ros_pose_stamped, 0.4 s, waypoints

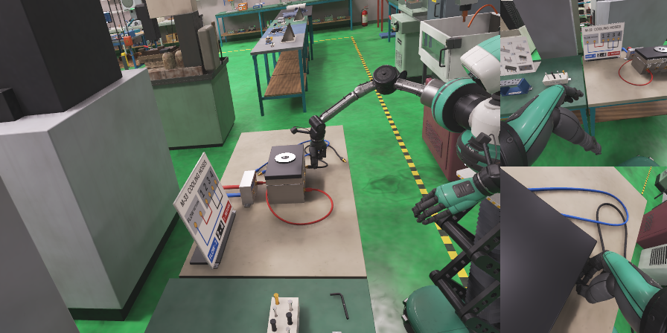R 526 -490 49, 14 32 -94, -23 -91 -34, 7, tips 14 36 124, 23 61 124, 6 56 126, -10 40 65, -21 39 59. L 368 251 261, -1 -51 -86, -100 3 -1, 96, tips 15 12 123, 21 -106 124, 4 -106 125, -13 -107 122, -28 -104 102. Base. Camera 868 1049 880, -3 -89 -45, -98 10 -14
right_pose: {position: {x: 0.5263, y: -0.4901, z: 0.0486}, orientation: {x: -0.976, y: 0.129, z: -0.051, w: 0.169}}
right_gripper: {position: 0.0075}
right_thumb: {thumb_x: 0.0145, thumb_y: 0.0356, thumb_z: 0.1240}
right_index: {index_x: 0.0230, index_y: 0.0605, index_z: 0.1241}
right_middle: {middle_x: 0.0058, middle_y: 0.0557, middle_z: 0.1257}
right_ring: {ring_x: -0.0100, ring_y: 0.0405, ring_z: 0.0654}
right_little: {little_x: -0.0213, little_y: 0.0388, little_z: 0.0589}
left_pose: {position: {x: 0.3684, y: 0.2509, z: 0.2608}, orientation: {x: 0.669, y: -0.694, z: 0.187, w: 0.189}}
left_gripper: {position: 0.0960}
left_thumb: {thumb_x: 0.0150, thumb_y: 0.0121, thumb_z: 0.1231}
left_index: {index_x: 0.0211, index_y: -0.1057, index_z: 0.1242}
left_middle: {middle_x: 0.0040, middle_y: -0.1062, middle_z: 0.1253}
left_ring: {ring_x: -0.0125, ring_y: -0.1069, ring_z: 0.1215}
left_little: {little_x: -0.0281, little_y: -0.1044, little_z: 0.1022}
base: {forward: 0.0000, left: 0.0000, turn_left: 0.000}

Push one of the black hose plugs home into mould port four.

right_pose: {position: {x: 0.5376, y: -0.4922, z: 0.0485}, orientation: {x: -0.976, y: 0.129, z: -0.052, w: 0.169}}
right_gripper: {position: 0.0000}
right_thumb: {thumb_x: 0.0218, thumb_y: 0.0787, thumb_z: 0.0982}
right_index: {index_x: 0.0202, index_y: 0.0415, index_z: 0.1167}
right_middle: {middle_x: 0.0044, middle_y: 0.0344, middle_z: 0.1119}
right_ring: {ring_x: -0.0100, ring_y: 0.0405, ring_z: 0.0603}
right_little: {little_x: -0.0208, little_y: 0.0397, little_z: 0.0558}
left_pose: {position: {x: 0.3690, y: 0.2512, z: 0.2605}, orientation: {x: 0.669, y: -0.694, z: 0.186, w: 0.189}}
base: {forward: -0.0001, left: 0.0001, turn_left: 0.000}
